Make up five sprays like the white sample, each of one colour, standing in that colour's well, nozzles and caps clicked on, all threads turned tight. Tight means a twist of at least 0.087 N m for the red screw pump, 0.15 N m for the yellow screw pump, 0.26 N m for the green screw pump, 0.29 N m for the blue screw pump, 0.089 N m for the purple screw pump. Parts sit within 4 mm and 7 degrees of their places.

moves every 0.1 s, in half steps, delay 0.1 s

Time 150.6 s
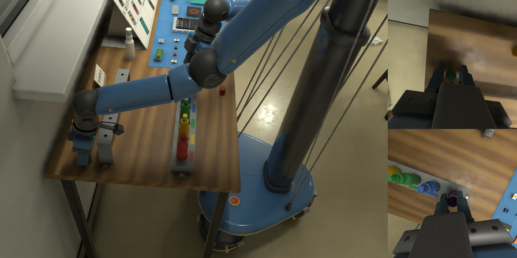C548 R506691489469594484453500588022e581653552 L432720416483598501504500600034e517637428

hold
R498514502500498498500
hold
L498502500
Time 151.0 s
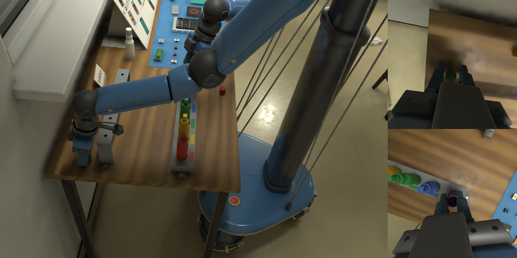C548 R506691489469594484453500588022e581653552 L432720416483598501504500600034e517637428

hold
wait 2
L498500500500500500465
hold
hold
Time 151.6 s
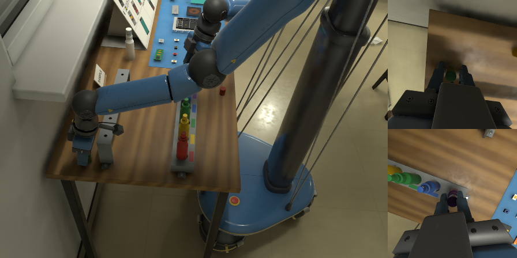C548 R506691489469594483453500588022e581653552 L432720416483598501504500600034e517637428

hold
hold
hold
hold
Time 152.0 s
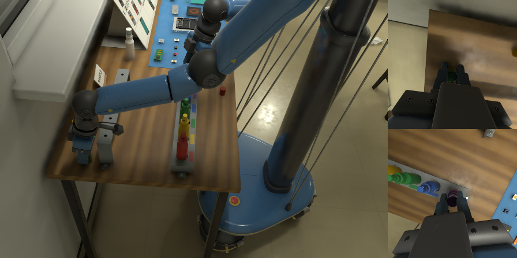C548 R506691489469594483453500588022e581653552 L432720416483598501504500600021e517637428

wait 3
R500512500
R500506502
R500500502
R500496502
R500492500
hold
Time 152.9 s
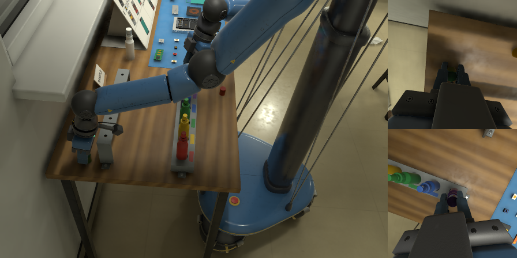C548 R506691490470594484453500588022e581653552 L432720416483598501504500600021e517637428

hold
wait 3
L502500500
hold
hold
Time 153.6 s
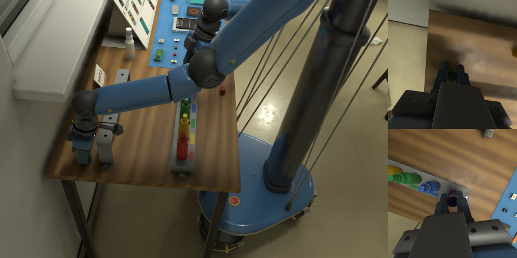C548 R506690489470594484453500588022e581653552 L432720416483598501504500600021e517637428

hold
R502502500500500500513 L490494501501500510500
R502506500 L478486503500500520500
L485480506500500518500
R500496502 L495468511499502512500
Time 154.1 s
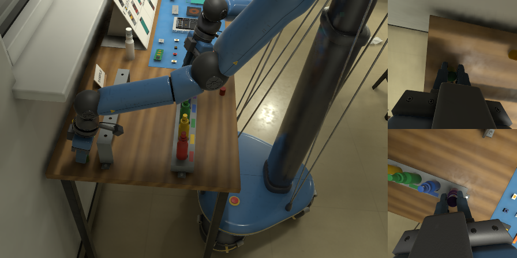C548 R506691489470594484453500588022e581653552 L430719417476597501504500600021e520639429

R500474502 L511448523501504506500
R502454502 L522430536500506504500
R509462509 L533424538500506502500
R521482522500500498500 L539430538500506500500
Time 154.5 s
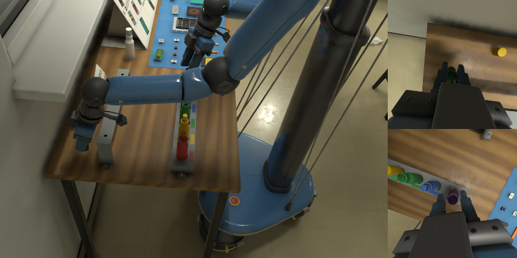C548 R506687490470594484453500588035e580653552 L431710420470595502506500600021e528644431

R535508540498500498500 L536446532500506498500
R547528555 L533462524500506498500
R550542563 L539468526502506496500
R548550563 L552466532502506496500
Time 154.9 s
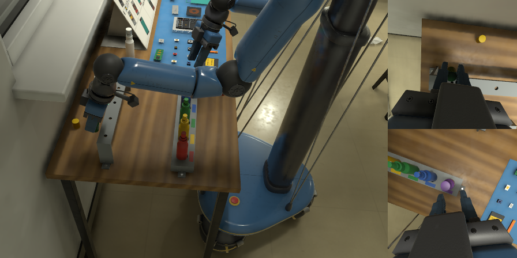C548 R514686498471594483453501588035e589651559 L439695428469595503511500599021e537648434

R544556563 L571466536500506496500
R544558563502500500500 L585470540499508494500
R544558563 L591478540499508494500
R541556562502500502500 L595484539499508494500
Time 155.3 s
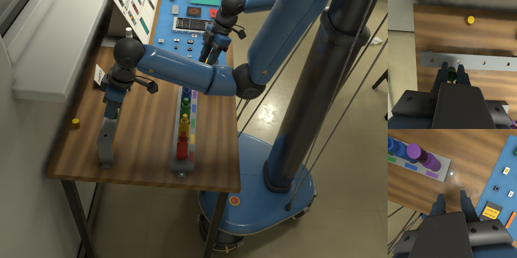C548 R524698512471594483453501588035e606644568 L454688436472596504516500599021e548651436

R534546552 L597486539499508492500
R526534537 L597488539499508492500
R514518520 L595488539499506492500
L595486539499508494500
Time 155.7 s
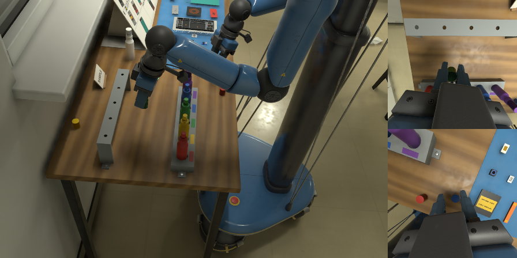C548 R531708522470594484452500588035e619637568 L473684443476597505521500598021e564654437

R500500500 L595486539499508494500
R500500500 L593488538499508492500
L578490531499506494500
L557492524500504496500
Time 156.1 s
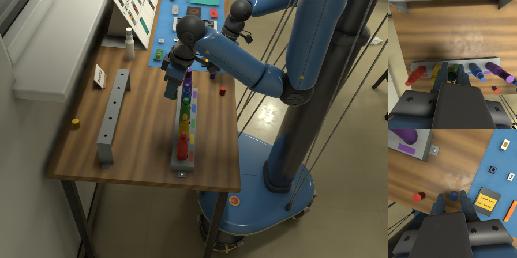C548 R532709524470594484452500588035e620637568 L496681453481598505527501596021e580653434

L530496513
L508500503502502498500
L500502500
hold
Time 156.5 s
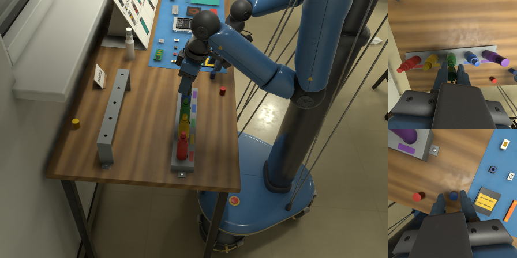C548 R532709524470594484453500588035e620637568 L504680456483598505529500596021e585652432

hold
hold
hold
R500522500500502500500 L500514502
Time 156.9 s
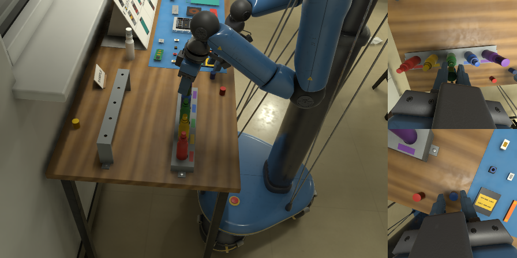C548 R532709524470594484453500588035e620637568 L504680456483598505530500596021e585652432

R498542500 L498528502
R498546500 L498526502
R500538500 L500522500
R500522500 L500536500
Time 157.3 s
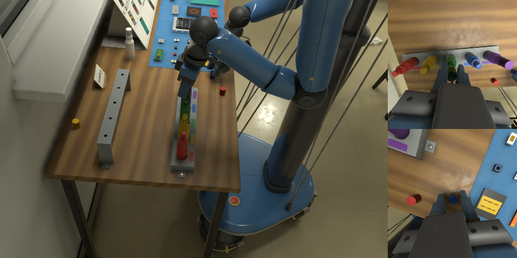C548 R532716524470594484453500588035e618638567 L504684456483598505530500596021e587652432

L500550500
R500500500 L500540500
L500520500
L500516500
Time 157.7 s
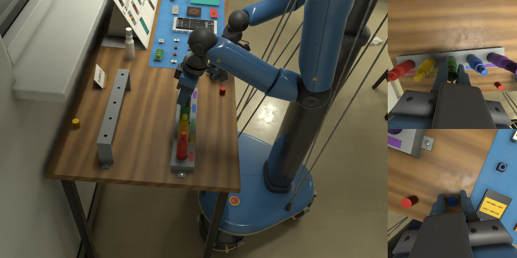C548 R532719524470594484453500588035e618639567 L504692456483598505530500596021e589651431

hold
hold
hold
hold
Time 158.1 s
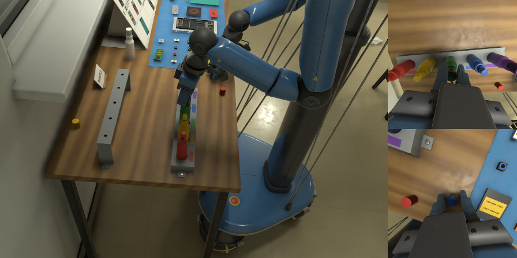C548 R532719524470594484453500588035e618639567 L504692456483598505530500596021e589651431

R498498500
hold
hold
R498500498
hold
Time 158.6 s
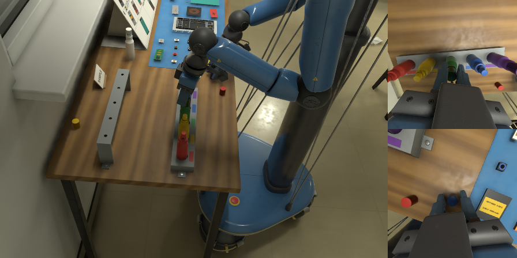C548 R532719524470594484453500588035e618639566 L504692456483598505530500596021e589651431

R498500500500500500466
hold
hold
hold
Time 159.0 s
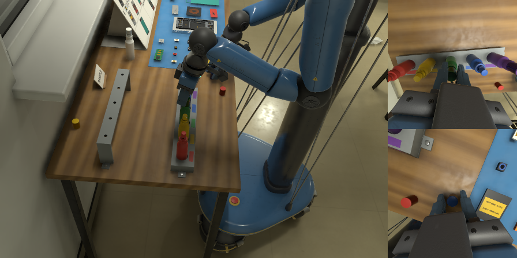C548 R532719524470594484453500588028e618639566 L504692456483598505530500596021e589651431

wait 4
R498500498 L500514500
L500510500
L500504500
L500498500
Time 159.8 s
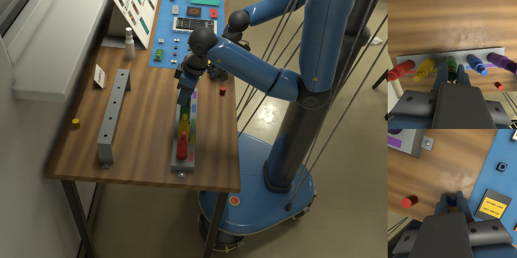C548 R532719524470594484453500588022e618639566 L504692456483598505530500596021e589651431

L500494500500498500500
L500492500
L500496500500500500500
hold
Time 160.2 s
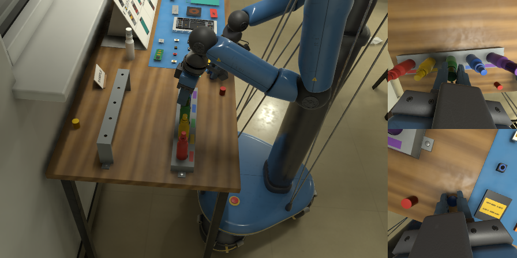C548 R532719524470594484453500588022e618639566 L504691456483598505529500596021e589651431

R500500500
L500498500
hold
hold
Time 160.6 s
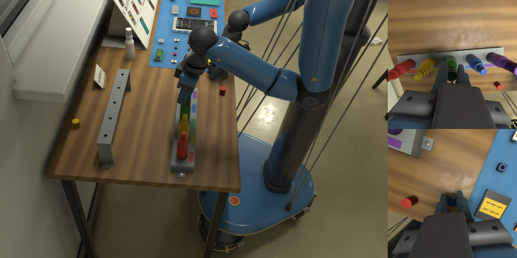C548 R532719524470594484453500588022e618639566 L504691456483598505529500596021e588651431

R502500502
hold
hold
hold
R497474494500494500500 L500504500500500500513
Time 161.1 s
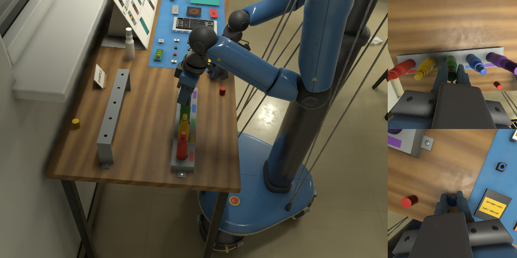C548 R532719524470594484453500588022e618639566 L504691456483598505529500596021e588651431

R494448483500490500500 L500506500
R489434459500484500500
R480430436500478500500 L500496500500502500500
R475432422500476500500 L498472500500508498500
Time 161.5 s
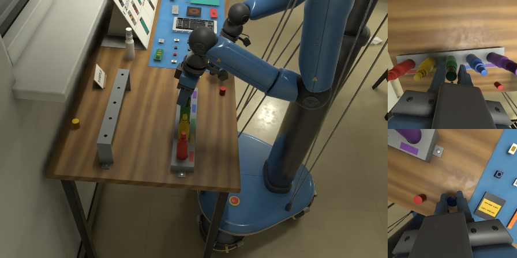C548 R531710519471594482447500585022e616639569 L504691456483598505529500596034e589651431

R472436415500478498500 L490452501500518498500
R472438413500478498500 L468470502500540496500
R470438415500478498500 L442500503499560492500
R464442416498478500500 L420520503497566490500
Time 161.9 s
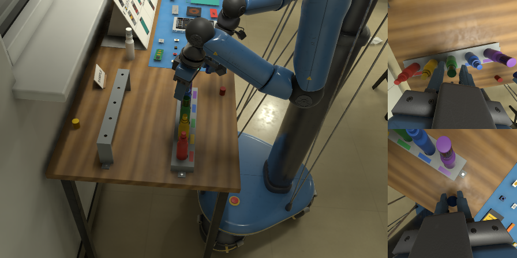C548 R525695502475594477433500574022e599647568 L501685456486599507545500589034e583653433

R458448414498478500500 L408528503493566491500
R450456413500478500500 L401524499489566491500
R446462418500478500500 L399514494485566494500
R452470431500482500500 L398504490480568498500
